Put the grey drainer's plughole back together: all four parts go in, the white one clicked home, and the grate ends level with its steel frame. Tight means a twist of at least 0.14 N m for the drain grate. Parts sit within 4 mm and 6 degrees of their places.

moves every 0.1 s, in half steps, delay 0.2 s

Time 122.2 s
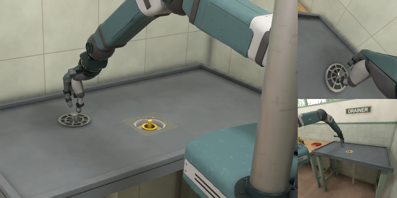C522 R451647577500600500437500578016t515525624i515569625m507543574e519546499

R502520499
R502516499
R500508500
hold
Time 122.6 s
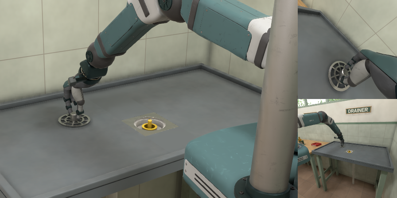C522 R451652577500600500437500578016t515525624i516569625m507543574e518550500

hold
Rt500504500i500496500
hold
Rt500504500i500496500
R500500500t500504500i500496500
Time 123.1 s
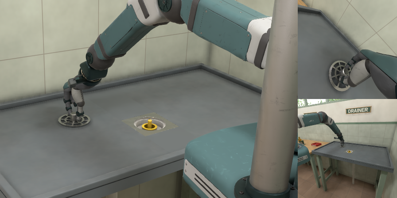C522 R451653577500600500437500578014t515526624i516568625m507543574e518551500

Ri500496500
Rt500499500i500496500
Rt500502499i500497499
Rt501508498i501492498m500500497
Rt501514496i502488496
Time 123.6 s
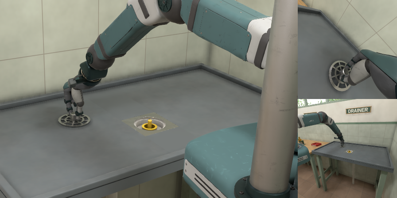C522 R451653577500600500437500578010t515528624i516563626m507543574e518551500

Rt501514496i502488496m500500497
Rt501514496i502487496m500500497
Rm500500497
Rm500500497
Rm500500497
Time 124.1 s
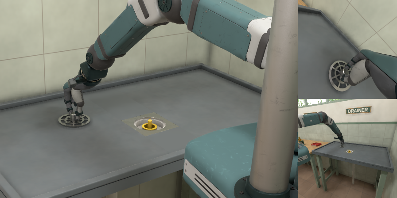C522 R451653577500600500437500578008t515530624i516562625m507544571e518551500

hold
Rm500500497
R500498500
R500490500m500500497
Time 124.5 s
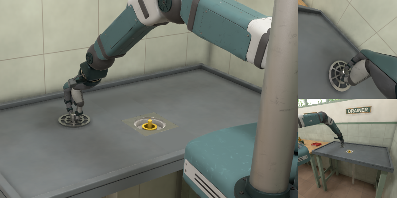C522 R451653577500600500437500578007t515530624i516562625m507544567e518551500

R503482501
R516470500
R532464500500504500500m500501499
R556464501500508500500
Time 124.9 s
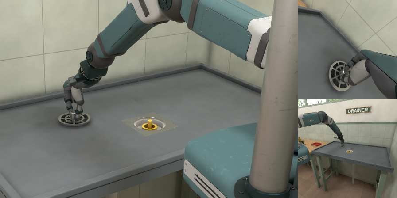C522 R451651577500600500437500578007t515530624i516562625m507544564e518550500

R579470501500510500500
R591478501500512500500
R595482501499512498500
R599488501499514498500
